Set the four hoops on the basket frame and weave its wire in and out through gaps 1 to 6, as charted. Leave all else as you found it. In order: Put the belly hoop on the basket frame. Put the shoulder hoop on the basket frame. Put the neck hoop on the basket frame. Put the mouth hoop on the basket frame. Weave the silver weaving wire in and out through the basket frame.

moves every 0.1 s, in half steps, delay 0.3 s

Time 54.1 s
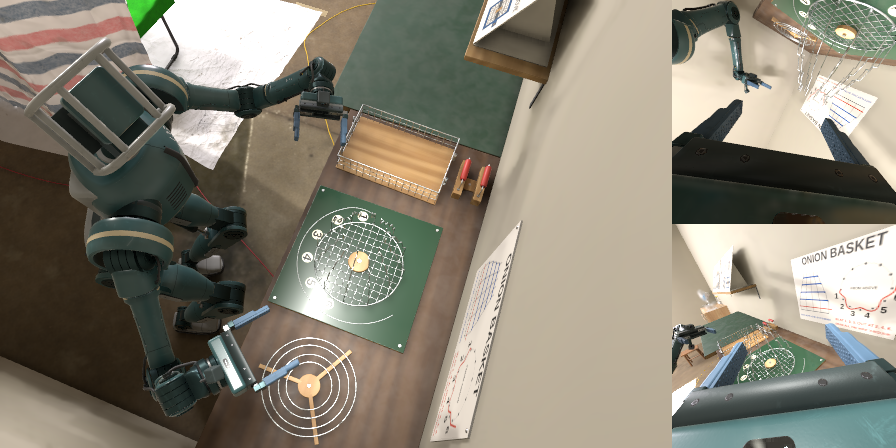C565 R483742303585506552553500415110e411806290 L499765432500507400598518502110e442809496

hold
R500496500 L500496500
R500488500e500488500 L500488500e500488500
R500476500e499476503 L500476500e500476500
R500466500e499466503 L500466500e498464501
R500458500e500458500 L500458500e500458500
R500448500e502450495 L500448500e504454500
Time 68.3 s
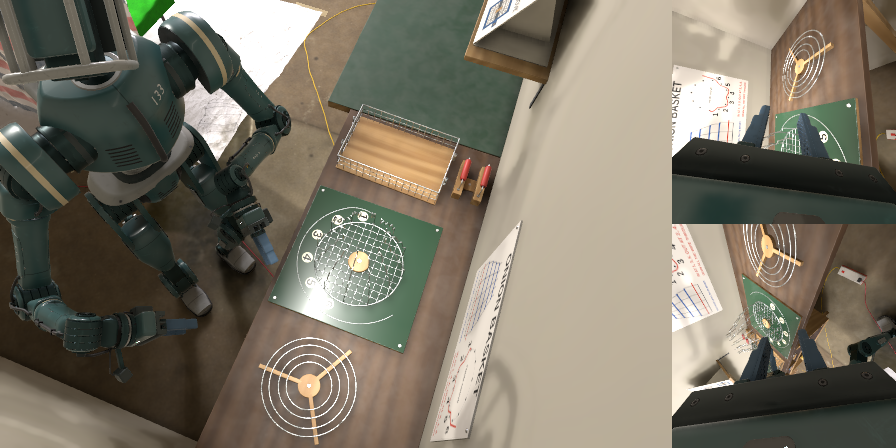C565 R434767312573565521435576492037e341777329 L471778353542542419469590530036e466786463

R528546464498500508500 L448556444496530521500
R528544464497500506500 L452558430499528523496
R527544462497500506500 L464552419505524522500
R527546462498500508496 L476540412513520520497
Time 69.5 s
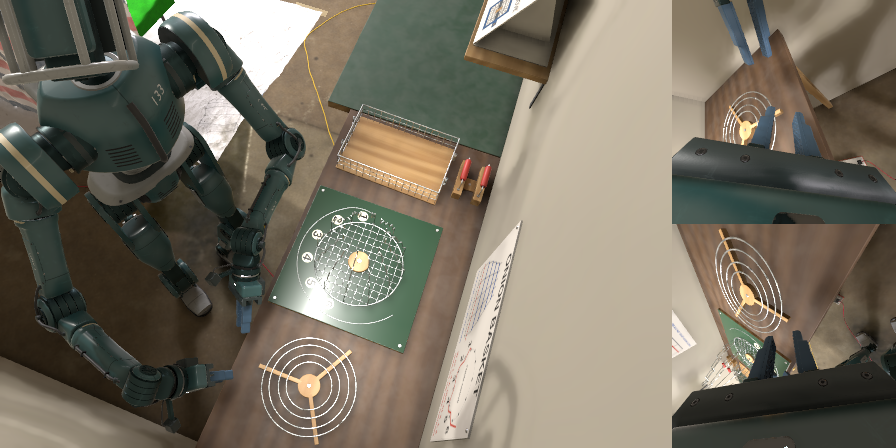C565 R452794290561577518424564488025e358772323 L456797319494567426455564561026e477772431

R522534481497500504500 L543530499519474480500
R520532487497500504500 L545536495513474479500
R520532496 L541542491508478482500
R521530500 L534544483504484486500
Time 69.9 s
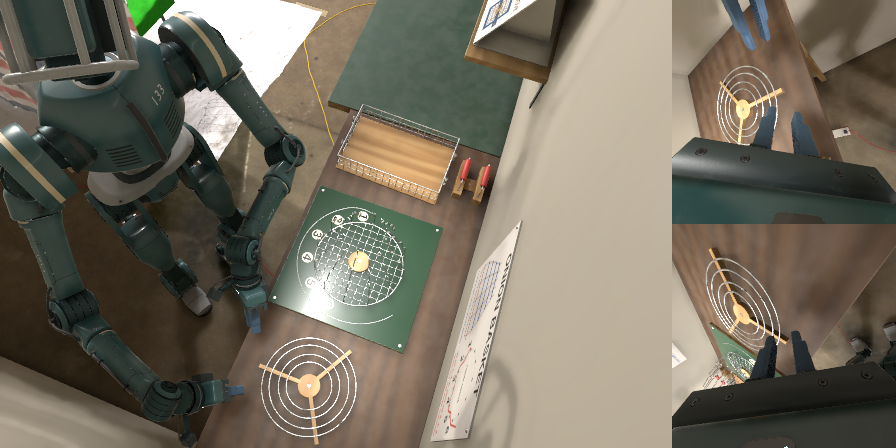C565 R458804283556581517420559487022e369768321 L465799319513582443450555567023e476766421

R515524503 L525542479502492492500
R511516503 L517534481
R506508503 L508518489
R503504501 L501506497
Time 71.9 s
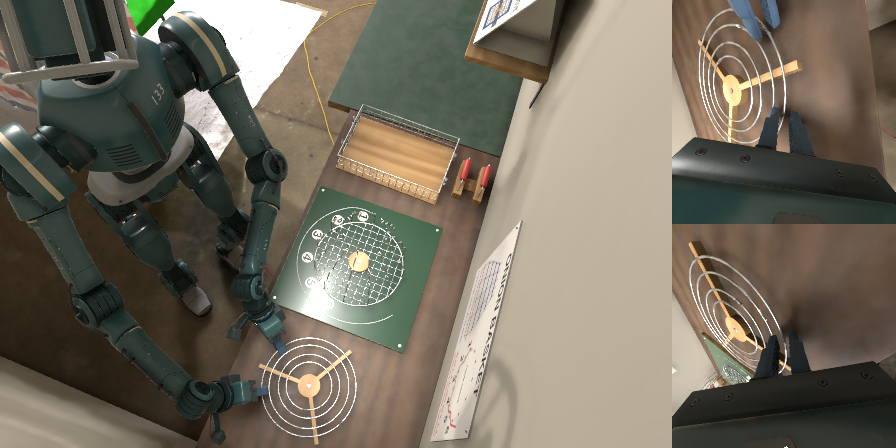C565 R470816286558580516421560486015e380768324 L478820311531582452448557563015e467765411

hold
R500498500
hold
hold
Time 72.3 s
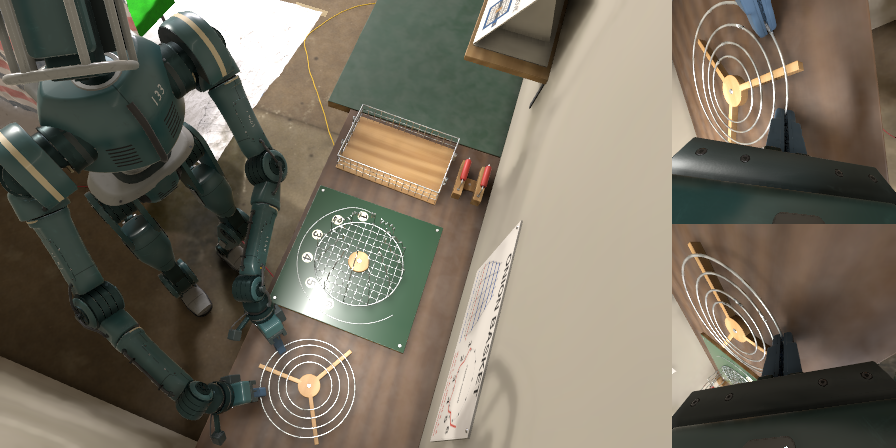C565 R470817285557580516421559485002e380768324 L478820311531582452448557563002e466765411

hold
R502480499 L500482500
R502460499 L501462502
R503448505 L501450506
R505442513 L503444514500500500500
R512432525500498500500 L508434527500498500500
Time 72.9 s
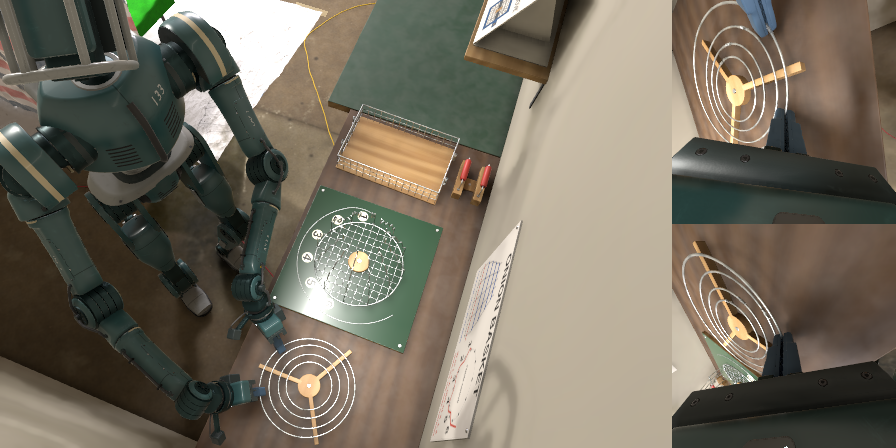C565 R470812286557580516421560485002e379767323 L478816311532582452448557563002e468764411

R518424536500496500500 L512426539500496500500
R521420541500496500500e511496503 L516422546500496500500
R522418543500496500500 L516420546501496502500
R522416543500496500500 L517416548501494502500
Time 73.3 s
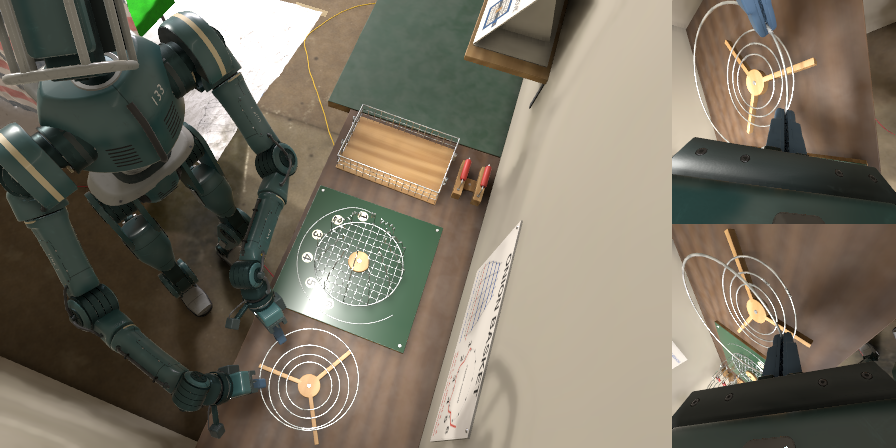C565 R472800290557580517421559484002e377767323 L479803315533581452447558562002e473763414

R520416544500496500500 L516418549501494502500
R520418544500496500500 L517418548500494500500
R522416543500496500500 L517418548502494499500
R523420545500496500500 L518420549503494501500
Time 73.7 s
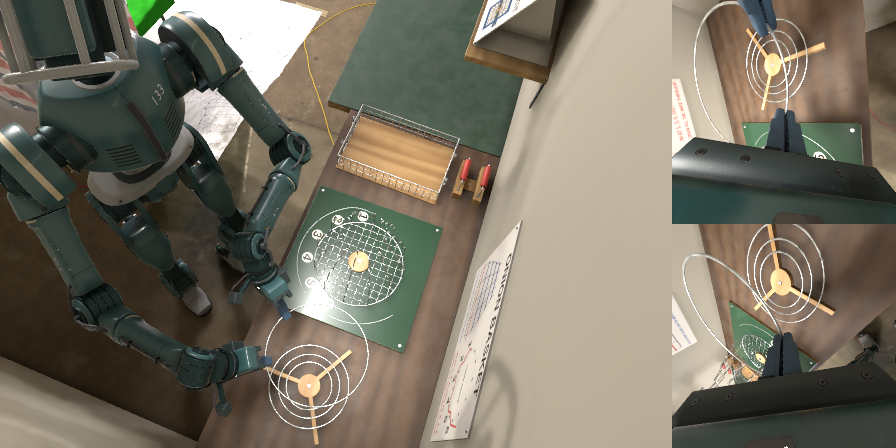C565 R476779301556580519422560480002e382764322 L483783327534582453444558559002e483760422

R523422549500494500500 L518424554501494502500
R527432556500494500500 L521434562500494500500
R531444565498494501500 L525444571500492500500
R534462573498494501500 L528462578500492500500
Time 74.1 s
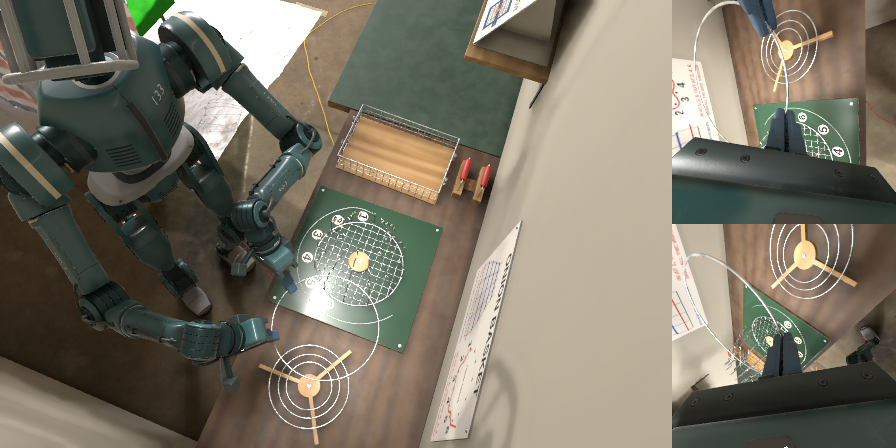C565 R481762312556580522423560477002e389758322 L487765338536582455441557557002e489754425

R536476576500494500500 L531476584502492499500e539484565
R537488580500494500500 L532488587502492499500e548464583
R538496582498494501500 L531496588501492502500e542466591
R538500584498494501500 L532502590501492502500e526480593
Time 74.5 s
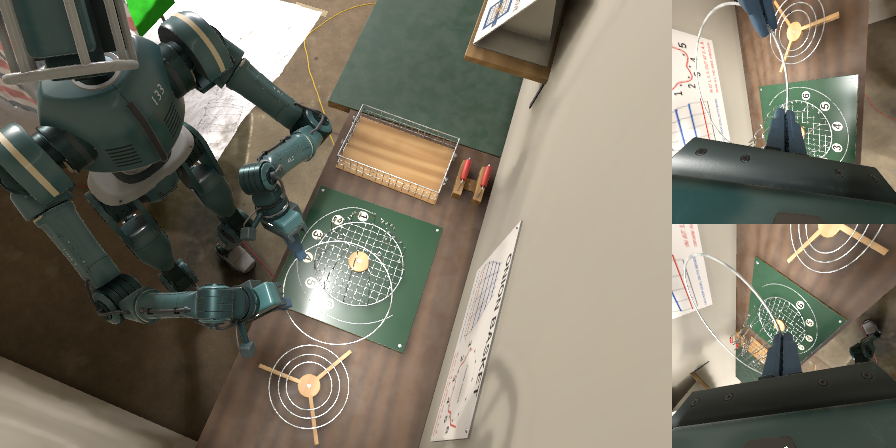C565 R488752329554580525425560472002e398754325 L492756355539581457439558553002e496752436

R538502582498494501500 L531502588503492501500e513494589
R537508578500494500500 L530508586503492501500
R534518570499494498500 L529518580502492499500
R524544548e511520533 L520544557502494499500
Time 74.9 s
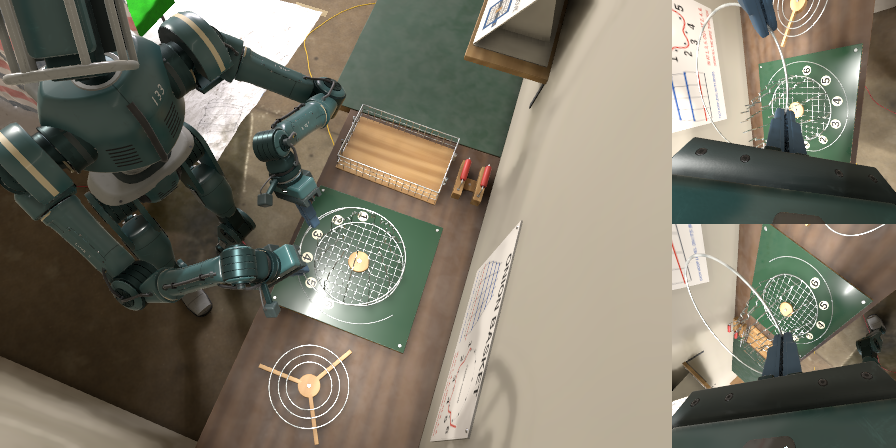C565 R495752346553580527426559469002e404754331 L498755372541581458436558550002e502747452

R513568520498498501500e495532524 L510566531
R505580502 L504580511
R502582495 L502580503
R499568494 L499568503
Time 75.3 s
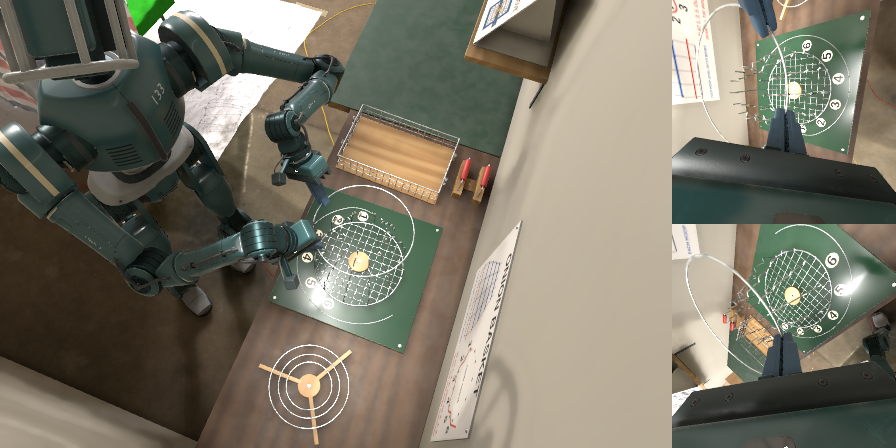C565 R502760361552580530428560465002e409757340 L503764387542581460434558547002e501749474

R498554492 L499554503
R500530491 L499530503
R500514491 L501514502
hold
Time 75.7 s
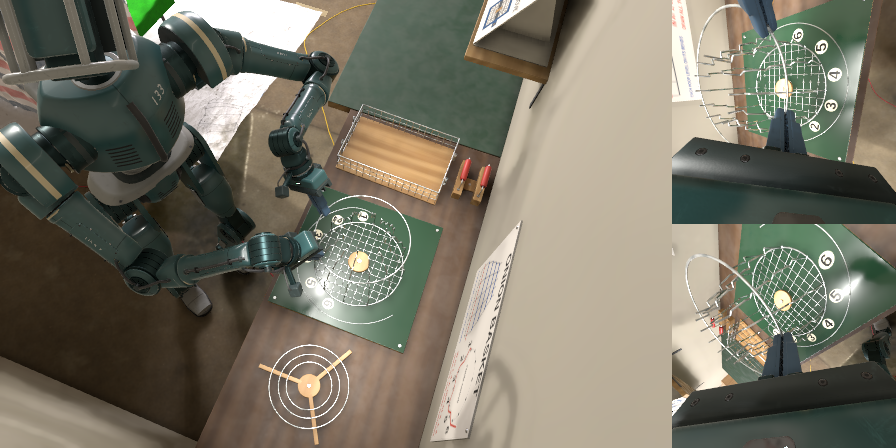C565 R502773361552580530428560465002e406762342 L504777387543581460434558547002e498753478

hold
hold
R501522493498502501500 L502522503
R503546494 L503544505
R504562495 L506562506504498500500
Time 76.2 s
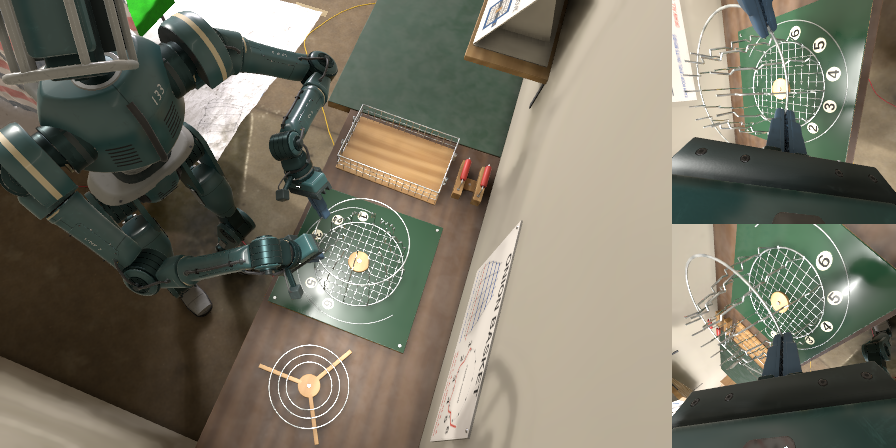C565 R502776361552580530428560465002e405764342 L504779387543581460434558547002e497754479

R505570497500502500500 L506570506
R504564495 L504564507503500501500
R504554495 L501554506503500501500
R502540495498502501500 L500542504
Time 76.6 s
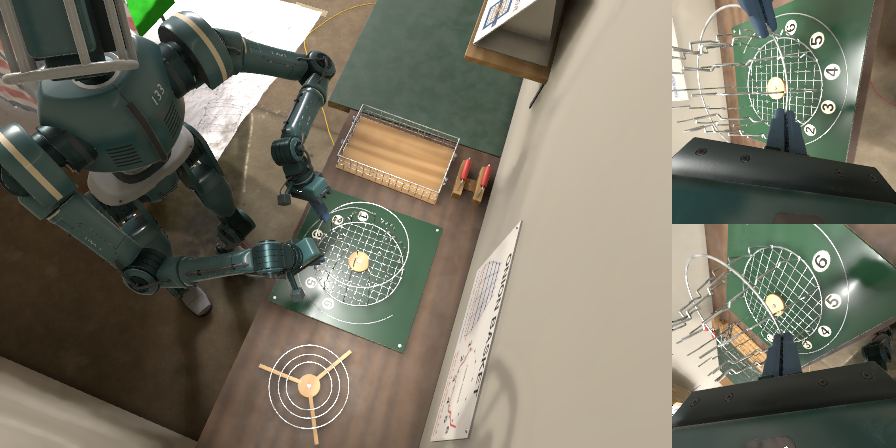C565 R503784361552580530428560465002e403766343 L504787388543582461433558548002e495756481

R501534493 L499534503
R501528493 L499530503
R501526493 L499528503
R503520494 L500520504
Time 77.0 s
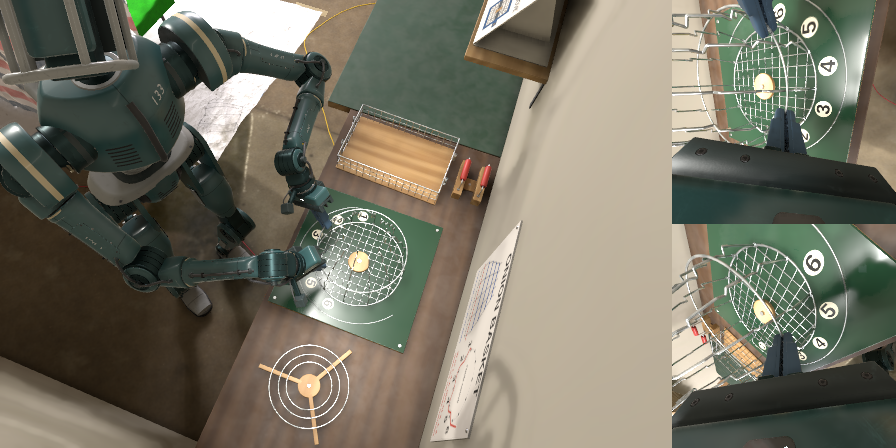C565 R505796362551580531428560466002e402769346 L505799388542582461433557548002e493759483

R503512494 L500512504
hold
hold
R504508495498502501511 L500510504504500503511
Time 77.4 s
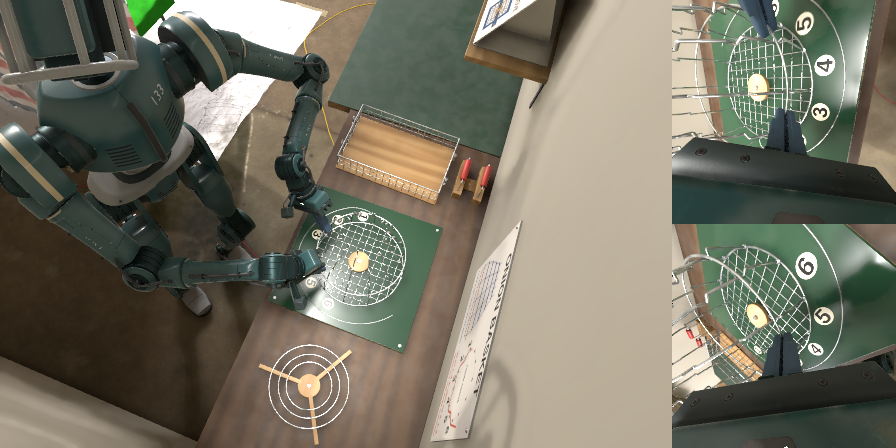C565 R504799362551580531428560466002e401770346 L505802388543582461434558548002e492760483

hold
hold
hold
hold
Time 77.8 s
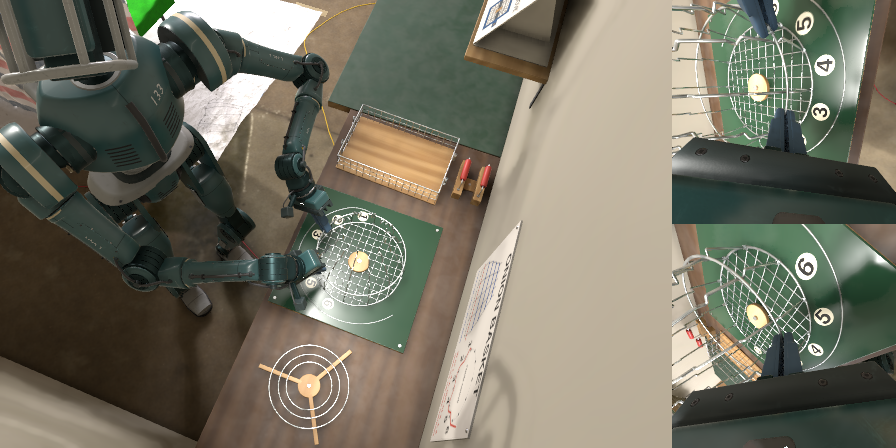C565 R505800361551580531427560466012e402770346 L505803389542582462433556549009e492760483

hold
hold
R490484494 L490482508
R478470485 L481466511
